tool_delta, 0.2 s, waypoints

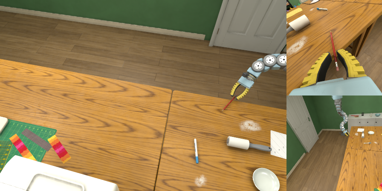R 566 1089 775, -58 57 -58, -71 0 71, 19. Base. Camera 1107, 0 81 59, 100 0 0

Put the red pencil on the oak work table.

R493501499500500500499 B500500500
